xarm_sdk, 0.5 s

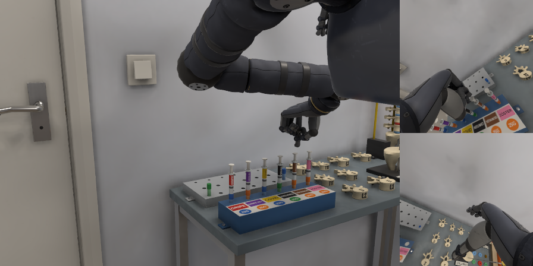R 529 -205 438, 0 0 -100, 100 0 0, 96, tips 15 -12 123, 21 106 124, 4 106 125, -13 107 122, -28 104 102. L 450 -52 143, 23 3 -97, -96 -16 -23, 0, tips 21 -44 80, 17 -47 124, 6 -43 75, -10 -40 66, -22 -38 60. Camera -328 466 367, 93 -30 -21, -31 -95 -2
right.set_servo_cartesian([529.5, -204.5, 438.3, -180.0, 0.0, 90.0])
right.set_gripper_position(850)
right.move_thumb(14.9, -12.0, 123.1)
right.move_index(21.1, 105.6, 124.2)
right.move_middle(3.9, 106.3, 125.3)
right.move_ring(-12.6, 106.7, 121.6)
right.move_little(-28.1, 104.4, 102.2)
left.set_servo_cartesian([450.3, -51.5, 143.3, -166.6, -0.2, -80.6])
left.set_gripper_position(0)
left.move_thumb(20.8, -44.1, 80.2)
left.move_index(17.2, -47.5, 124.4)
left.move_middle(6.5, -43.3, 74.8)
left.move_ring(-10.1, -40.2, 66.4)
left.move_little(-22.0, -38.5, 59.8)

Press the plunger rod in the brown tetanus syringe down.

right.set_servo_cartesian([529.6, -205.4, 437.7, -180.0, 0.0, 90.0])
left.set_servo_cartesian([446.5, -43.3, 113.3, -166.7, -0.1, -80.5])
left.move_thumb(20.6, -44.0, 80.1)
left.move_index(16.9, -47.2, 124.5)
left.move_middle(6.1, -43.2, 75.1)
left.move_ring(-10.1, -40.2, 66.8)
left.move_little(-22.1, -38.5, 59.9)
